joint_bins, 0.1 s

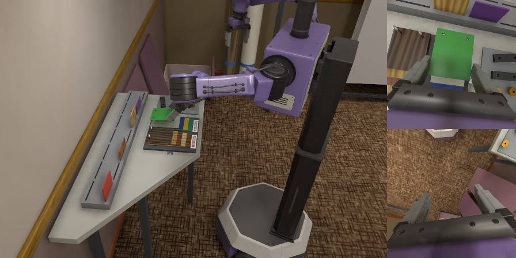R joints 156 73 34 129 75 105 -128, 383 -291 257, 0 0 -100, 62 79 0, 94. L joints 95 43 59 121 -111 -92 -38, 496 182 78, 55 23 -80, 38 -92 0, 88. Torso joints 775. Base. Camera -114 1199 935, 34 -70 -63, -89 -45 2

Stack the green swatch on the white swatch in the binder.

128 128 128 128 128 128 128 255 124 128 128 126 125 129 128 217 128 128 128 128
